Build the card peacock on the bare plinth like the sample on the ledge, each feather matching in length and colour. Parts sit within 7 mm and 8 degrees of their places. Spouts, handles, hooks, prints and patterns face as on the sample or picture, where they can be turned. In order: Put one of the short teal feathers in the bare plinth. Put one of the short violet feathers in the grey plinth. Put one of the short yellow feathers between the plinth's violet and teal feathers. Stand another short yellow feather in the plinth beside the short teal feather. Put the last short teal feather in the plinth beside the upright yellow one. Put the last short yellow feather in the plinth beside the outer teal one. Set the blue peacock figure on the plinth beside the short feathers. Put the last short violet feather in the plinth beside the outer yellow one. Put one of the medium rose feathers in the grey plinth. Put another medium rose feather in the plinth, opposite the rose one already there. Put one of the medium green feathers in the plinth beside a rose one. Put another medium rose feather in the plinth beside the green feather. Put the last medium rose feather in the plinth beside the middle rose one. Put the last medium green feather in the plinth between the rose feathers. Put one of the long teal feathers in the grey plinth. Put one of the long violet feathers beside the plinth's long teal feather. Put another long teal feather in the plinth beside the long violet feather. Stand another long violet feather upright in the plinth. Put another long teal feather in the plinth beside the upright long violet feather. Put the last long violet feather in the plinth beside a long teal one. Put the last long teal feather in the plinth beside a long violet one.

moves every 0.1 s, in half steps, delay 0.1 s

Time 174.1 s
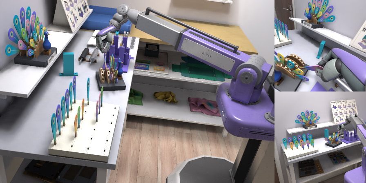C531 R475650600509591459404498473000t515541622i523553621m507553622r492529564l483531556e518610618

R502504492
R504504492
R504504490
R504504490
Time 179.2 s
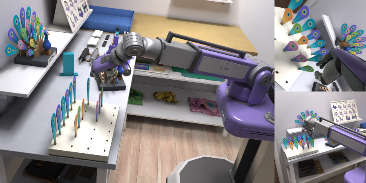C531 R482642505503591540400504500015t515533622i524562623m507562622r492532579l482532570e531600498

R500498502
hold
hold
hold
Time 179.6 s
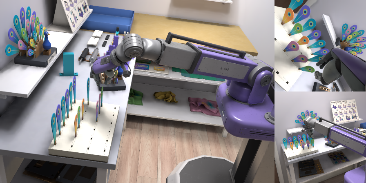C531 R482643505504591540400504500015t515533622i524562623m507562622r492532579l482532570e531600498

hold
R502498504
R502498506
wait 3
R502512500
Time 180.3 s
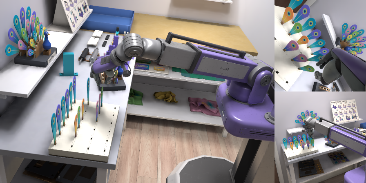C531 R482643506504591540400504500015t515533622i524562623m507562622r492532579l482532570e531600498

R502526500t500501500i500498499
R502538500t500505501i500495499m499496501
R502542502t500505500i500497499
R500536502500498500500t500505500i500499500m500496500
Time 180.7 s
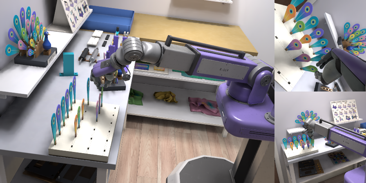C531 R482649505504591541400504500010t515535622i524559622m506560623r492532579l482532570e531606498

R500522502t500505500m500494500
R502510502500500500500t500504500
Rt500504500i500499500m500495500
Rt500500499i500496499m500499500
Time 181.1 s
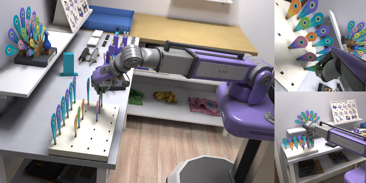C531 R482653505503591541400504499002t515540622i524559622m506555623r492532579l482532570e531609498

hold
Ri500496499
Ri500497499
Rt501500500i500497499
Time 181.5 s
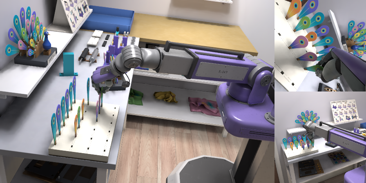C531 R482653505504591541400504499001t515539622i524556621m506554623r492532579l482532570e531609498

Rt501502499i500501500m500497499
Rt501508497i499499500m500495498r500499497l501500499
Rt501514495i499496499m499492497r500499496l501499496
R502494502t501514494i498493498m499493496l502499496
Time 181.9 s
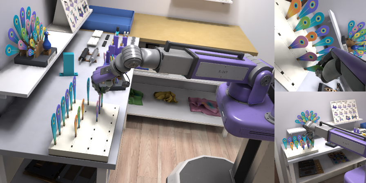C531 R482653505504591541400504499000t515540621i524555621m507552623r492531578l482532570e531609498

R502484502r500499496l502499496
R502470502t501513495i499493498m499492496r500499496l501499496
R502456506i499494498r500499496l501499496
R500444516r500499496l501499496
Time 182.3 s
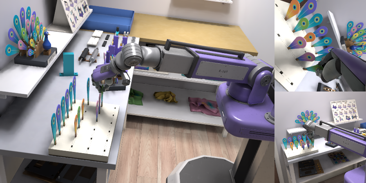C531 R482650505503591541400504499000t515541621i523554621m506552622r492530574l484531565e531607498

R499444542496498500500t502514494r500499496l501500496
R496450576488494500500
R495462606482492500500r500499496
R493470618478492499500r500499496l500500498
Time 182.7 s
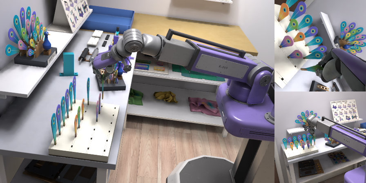C531 R482639516503593536400504496000t515540621i523553621m505552623r492529569l484530559e531596513

R493478620476490499500
R491480620476490499500t501514494r500500496l500501499
R491482624476490499500
R493482622476490499500
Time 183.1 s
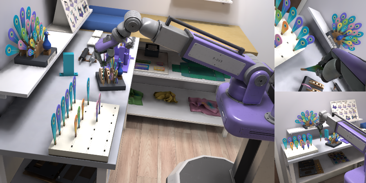C531 R480635539502598520401504489000t514540621i523553621m505552623r492528566l484531557e530591541

R493482622476490499500
R493482620478490499500
R493486622478490499500
R493490622476490497500
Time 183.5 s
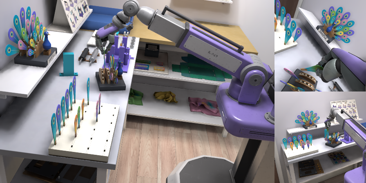C531 R478632561501600505402502482000t514540621i523553621m505552623r492529565l484531557e528589563

R493496620476492497500
R495504614480492499500
R500520590486494500500
R503534554492496500500
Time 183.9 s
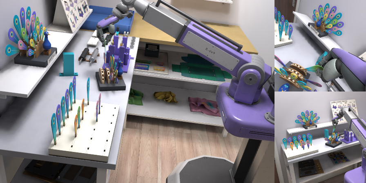C531 R477632587502599488403499474000t514540621i523553621m505552623r492529565l483531557e523591596

R506538518
R506528498
R504516492500500500500
hold
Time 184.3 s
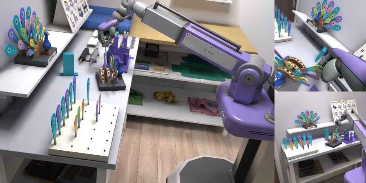C531 R477638590503599486404499473000t514540621i523553621m505552623r492529565l483531557e524596599

hold
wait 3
R502498498
hold
hold
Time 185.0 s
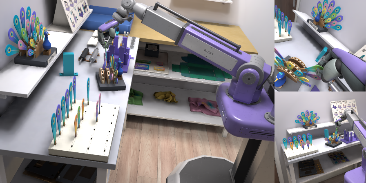C531 R477639590503599485404499473000t514540621i523553621m505552623r492529565l483531557e524596598

hold
R502500498
R504502494500496504500t500514494m500493497r499500498
R506506492500494504500
R504506494
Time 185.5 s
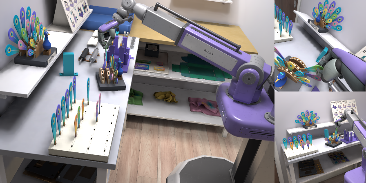C531 R478640589502599485404497472000t514540621i523553621m506552623r492529565l483531557e524597597

R502508494
R502508494498498500500
R504508494
R502498500500500500500
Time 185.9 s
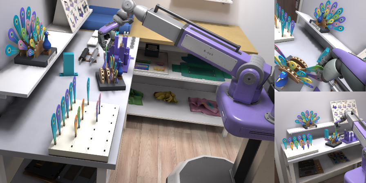C531 R478641588502599485405497470000t514540621i523553621m506552623r492529565l483531557e525599597

hold
hold
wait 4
R502498500498496502500
R502500502496490504500
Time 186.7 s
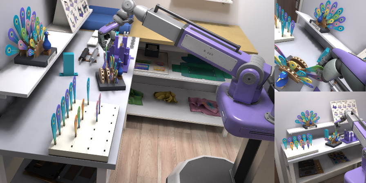C531 R478641588502599485405497470000t514540621i523553621m506552623r492529565l483531557e525599597

R502502500496490504500
R502506498
R504508494
R504508494
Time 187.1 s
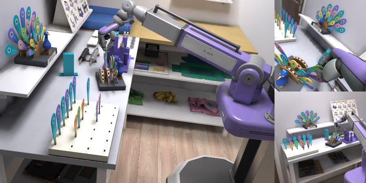C531 R478642587501599483406495465000t514540621i523553621m506552623r492529565l483531557e525600599

R502508494
R502508494
R502510492
R504510492
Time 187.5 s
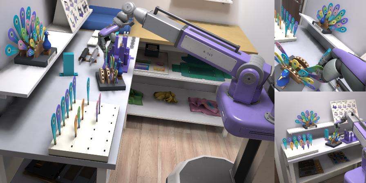C531 R478644586501599483406495465000t514540621i523553621m506552623r492529565l483531557e525602598

hold
hold
R502498500
hold
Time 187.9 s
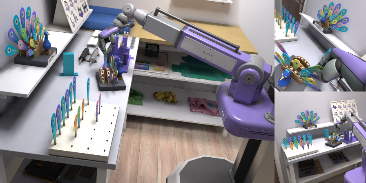C531 R478645585500599483406495466000t514540621i523553621m506552623r492529565l483531557e525603597

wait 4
Rt501508497i500498499m500495498r500500499
R500500502t500501500i500499500m500499500r500500499l500500501
Rt500499500i500501500m500501500r499500500l499500500
R500502502r499500500l501500500
